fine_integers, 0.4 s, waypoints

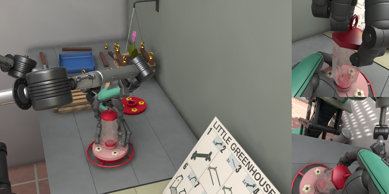R 498 -137 158, 2 2 -100, -80 61 0, 52, tips 15 15 125, 24 81 125, 6 83 126, -10 40 66, -22 39 60. L 502 -128 50, -31 -59 -75, -84 54 -7, 78, tips 16 0 124, 24 -93 125, 6 -93 125, -10 -40 66, -21 -39 60. Base. Camera 233 -1127 881, 31 79 -53, 93 -36 2
49838,-13740,15802,-13836,27928,219,5198,1525,1511,12473,2389,8113,12547,641,8304,12555,-981,4014,6623,-2162,3934,5978,50164,-12842,4976,11598,-22016,5295,7832,1644,27,12391,2381,-9306,12544,633,-9304,12530,-1010,-4002,6584,-2084,-3921,5962,0,0,0

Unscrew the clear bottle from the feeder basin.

50013,-13787,15632,-17698,25712,153,3306,1735,4532,11748,2272,6327,12323,539,6625,12196,-977,4011,6148,-2042,3935,5631,50273,-12593,3360,11698,-22079,4920,7689,144,-273,12291,2379,-9355,12502,44,-9496,12641,-1024,-4014,6604,-2069,-3928,5985,-11,-1,0
